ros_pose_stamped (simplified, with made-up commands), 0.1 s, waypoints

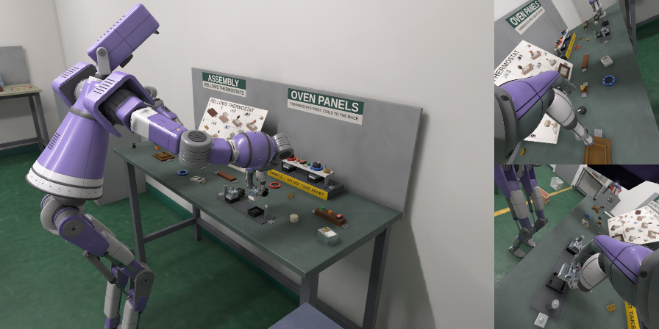R 408 -466 896, 0 0 -100, 0 100 0, 25, tips 15 26 124, 24 66 126, 6 67 125, -10 42 56. L 430 205 953, 0 0 -100, -50 86 0, 96, tips 15 12 123, 21 -106 124, 4 -106 125, -13 -107 122. Base. Camera -411 -1382 1493, 60 71 -37, 76 -65 0
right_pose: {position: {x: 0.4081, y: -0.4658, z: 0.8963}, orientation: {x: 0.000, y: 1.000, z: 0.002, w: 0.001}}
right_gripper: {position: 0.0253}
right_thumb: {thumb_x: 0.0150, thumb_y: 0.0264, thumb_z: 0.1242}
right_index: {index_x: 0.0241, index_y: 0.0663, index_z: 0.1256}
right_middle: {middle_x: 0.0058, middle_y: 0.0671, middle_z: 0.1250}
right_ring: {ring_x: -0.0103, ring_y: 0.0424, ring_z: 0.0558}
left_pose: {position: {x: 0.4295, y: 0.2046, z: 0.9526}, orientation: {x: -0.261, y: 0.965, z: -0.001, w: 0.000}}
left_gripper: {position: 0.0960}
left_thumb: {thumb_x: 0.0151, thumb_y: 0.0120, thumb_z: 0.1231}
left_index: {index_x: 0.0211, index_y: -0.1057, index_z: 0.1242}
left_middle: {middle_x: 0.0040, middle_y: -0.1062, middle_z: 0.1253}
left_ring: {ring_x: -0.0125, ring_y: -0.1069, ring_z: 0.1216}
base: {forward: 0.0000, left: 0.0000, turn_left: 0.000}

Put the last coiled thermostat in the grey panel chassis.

right_pose: {position: {x: 0.4058, y: -0.4717, z: 0.8703}, orientation: {x: -0.007, y: 1.000, z: 0.002, w: 0.000}}
right_gripper: {position: 0.0114}
right_thumb: {thumb_x: 0.0166, thumb_y: 0.0432, thumb_z: 0.1194}
right_index: {index_x: 0.0221, index_y: 0.0562, index_z: 0.1228}
right_middle: {middle_x: 0.0060, middle_y: 0.0597, middle_z: 0.1222}
right_ring: {ring_x: -0.0103, ring_y: 0.0425, ring_z: 0.0557}
left_pose: {position: {x: 0.4297, y: 0.2046, z: 0.9521}, orientation: {x: -0.263, y: 0.965, z: 0.000, w: -0.001}}
base: {forward: 0.0000, left: 0.0001, turn_left: 0.000}
